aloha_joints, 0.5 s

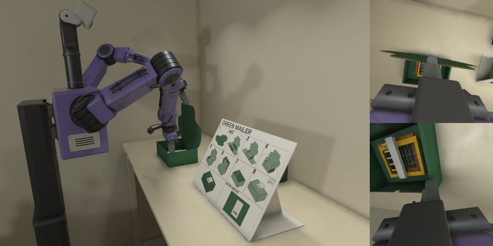R joints 125 24 45 118 -70 -39 100, 443 -30 90, 18 29 -94, -12 -94 -31, 0. L joints 147 13 40 90 -33 -61 59, 590 81 303, 43 -5 -90, -12 -99 0, 0. Torso joints 825. Base. Camera -30 -1139 476, 44 88 -21, 89 -45 -4
[2.563, 0.230, 0.693, 1.576, -0.571, -1.063, 1.028, 0.00, 2.182, 0.418, 0.790, 2.056, -1.219, -0.682, 1.745, 0.00, 0.825, 0.000, 0.000, 0.000]

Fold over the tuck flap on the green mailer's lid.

[2.671, 0.279, 0.672, 1.784, -0.614, -0.999, 1.100, 0.00, 2.172, 0.414, 0.788, 2.047, -1.215, -0.683, 1.737, 0.00, 0.823, 0.000, 0.000, 0.000]
